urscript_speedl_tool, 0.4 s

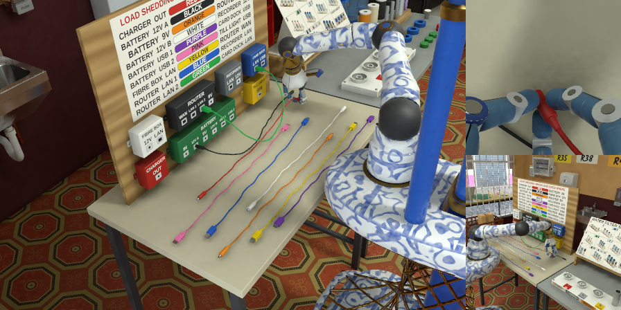R 177 940 1585, 17 95 25, -55 30 -78, 9, tips 0 -13 145, 11 5 146, -11 5 146. Base. Camera 975, -5 60 80, 100 8 0

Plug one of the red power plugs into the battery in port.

speedl(in_tool([0.072, 0.037, -0.066, 0.06, -0.02, -0.13]), a=5)
rq_move(255)
set_thumb([0.000, 0.021, -0.010])
set_index([-0.028, -0.013, -0.020])
set_middle([0.029, -0.014, -0.023])
set_base([0.000, 0.000, 0.000])
